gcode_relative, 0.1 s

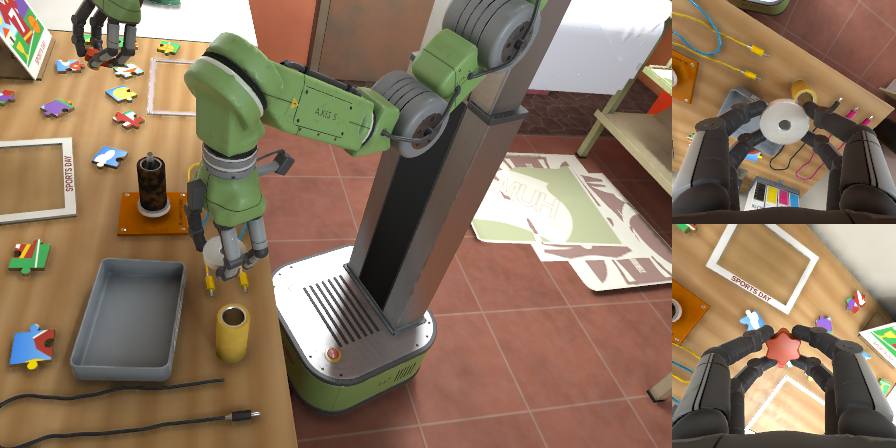R 585 -255 194, 37 -5 -93, 35 -92 19, 19, tips 19 -18 145, 18 16 145, -18 15 144, -18 -16 145. L 546 263 184, 0 -1 -100, -14 99 -1, 38, tips 19 28 146, 18 -27 146, -18 -26 146, -18 26 146. Base. Camera 737 692 706, -47 -55 -68, -85 50 18

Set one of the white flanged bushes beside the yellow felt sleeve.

T1 G91 G1 X0.0 Y0.0 Z0.0 A0.0 B0.0 C0.0 S3.7
T2 G91 G1 X-0.6 Y12.5 Z-12.0 A0.3 B-0.2 C1.4 S23.4
